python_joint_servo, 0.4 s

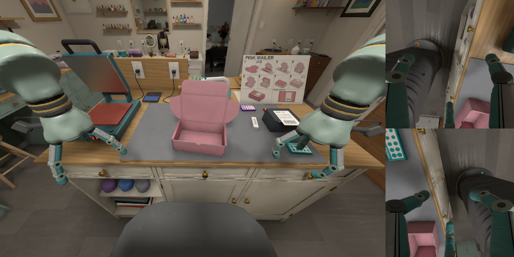R joints 129 63 -102 129 -103 119 66, 333 -289 1012, 0 0 -100, -77 64 1, 88, tips 0 -52 146, 45 26 146, -45 26 147. L joints 146 60 -125 129 -93 105 67, 332 291 1012, 0 -1 -100, 77 64 -1, 142, tips 0 83 147, 71 -40 147, -71 -41 147. Torso joints 266. Base. Head 1 41. Camera 108 1 1309, 75 1 -66, 2 -100 0
right.servo_j([2.245, 1.104, -1.786, 2.260, -1.791, 2.069, 1.145])
right.gripper.move(0.088)
right.move_thumb(0.000, -0.052, 0.146)
right.move_index(0.045, 0.026, 0.146)
right.move_middle(-0.045, 0.026, 0.147)
left.servo_j([2.548, 1.050, -2.180, 2.258, -1.629, 1.829, 1.171])
left.gripper.move(0.142)
left.move_thumb(0.000, 0.083, 0.147)
left.move_index(0.071, -0.040, 0.147)
left.move_middle(-0.071, -0.041, 0.147)
torso.move(0.266)
base.move(0.000, 0.000, 0.000)
head.move(0.018, 0.714)

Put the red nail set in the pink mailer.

right.gripper.move(0.128)
right.move_thumb(0.000, -0.075, 0.148)
right.move_index(0.066, 0.038, 0.148)
right.move_middle(-0.066, 0.038, 0.148)
left.move_thumb(0.000, 0.082, 0.147)
left.move_index(0.071, -0.041, 0.146)
